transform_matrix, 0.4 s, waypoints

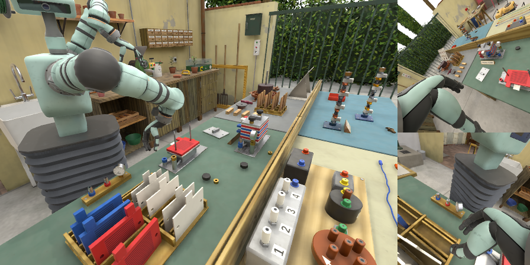R 241 -383 179, -24 -40 -89, -46 85 -26, 31, tips 13 18 105, 18 61 106, 3 61 106. L 283 -47 452, -1 1 -100, -100 -3 1, 81, tips 13 10 103, 18 -89 104, 3 -90 105. Base. Camera 106 -1010 537, 43 79 -44, 87 -49 -3
right matrix: -0.856 -0.460 -0.236 0.241 -0.345 0.849 -0.401 -0.383 0.385 -0.262 -0.885 0.179; gripper: 0.031; thumb: 0.013 0.018 0.105; index: 0.018 0.061 0.106; middle: 0.003 0.061 0.106
left matrix: 0.027 -1.000 -0.013 0.283 -1.000 -0.027 0.015 -0.047 -0.015 0.012 -1.000 0.452; gripper: 0.081; thumb: 0.013 0.010 0.103; index: 0.018 -0.089 0.104; middle: 0.003 -0.090 0.105
base: 0.000 0.000 0.000

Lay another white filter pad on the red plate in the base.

right matrix: -0.836 -0.503 -0.217 0.195 -0.473 0.863 -0.178 -0.455 0.277 -0.046 -0.960 0.178; index: 0.017 0.061 0.106; middle: 0.003 0.062 0.106
left matrix: 0.027 -1.000 -0.012 0.283 -1.000 -0.027 0.015 -0.047 -0.015 0.012 -1.000 0.452
